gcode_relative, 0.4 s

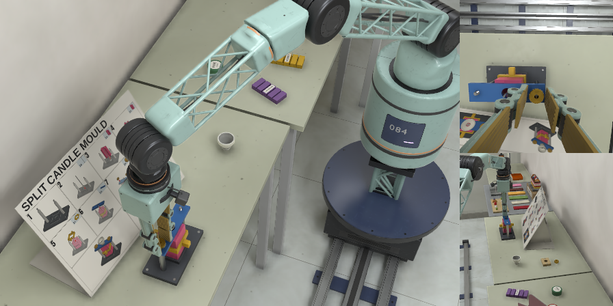R 935 -465 148, 0 0 -100, 99 -12 0, 35. Base. Camera 1635 -8 1419, -61 -24 -76, -37 93 0

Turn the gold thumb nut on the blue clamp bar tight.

G91 G1 X0.0 Y0.0 Z0.0 A0.0 B0.0 C34.5 S35.0
